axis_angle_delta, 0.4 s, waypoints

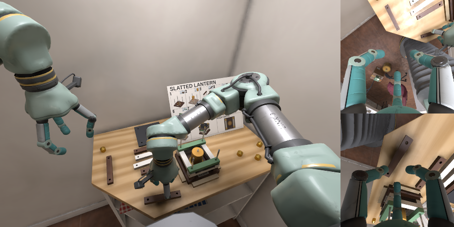R 361 -110 75, -1 -1 -100, 99 -17 -1, 43, tips 0 -30 147, 26 15 146, -25 15 146. L 451 109 316, 0 0 -100, 0 -100 0, 63, tips 0 40 147, 35 -20 147, -34 -20 147. Base. Camera 107 -31 602, 74 -29 -61, -36 -93 0

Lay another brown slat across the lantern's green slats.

right position: -0.5 1.3 -1.9; rotation: 0.30 -0.68 -0.67 0.7; gripper: 4.3; thumb: 0.0 0.0 0.0; index: 0.0 0.0 0.0; middle: 0.0 0.0 0.0
left position: 0.0 0.0 0.0; gripper: 6.4; thumb: 0.0 0.1 0.0; index: 0.0 0.0 0.0; middle: 0.0 0.0 0.0
base: 0.0 0.0 0.0
